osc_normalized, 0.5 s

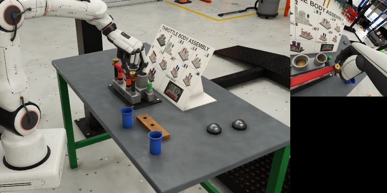R 479 290 166, 3 -1 -100, 94 -35 3, 23, tips 19 45 176, 34 88 177, 8 90 177, -14 61 79, -32 60 72. Base. Camera 401 -1045 764, 9 87 -48, 99 -10 0

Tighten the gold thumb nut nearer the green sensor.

[0.002, -0.011, 0.000, -0.006, 0.003, 0.298, 0.59, 0.005, -0.027, 0.004, 0.000, 0.003, 0.000, -0.001, 0.006, 0.000, -0.005, -0.017, 0.022, 0.003, -0.009, 0.022, 0.000, 0.000, 0.000]
